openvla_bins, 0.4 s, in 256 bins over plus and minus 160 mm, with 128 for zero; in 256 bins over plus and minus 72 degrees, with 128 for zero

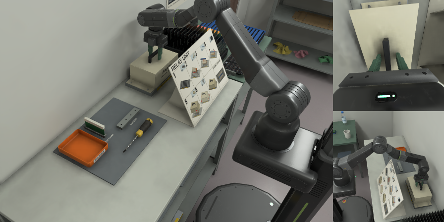R -58 -281 1488, -5 74 67, 86 37 -34, 42. Base. Camera 934, 5 -74 -68

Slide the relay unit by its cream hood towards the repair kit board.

128 128 128 128 128 128 2 128 128 128
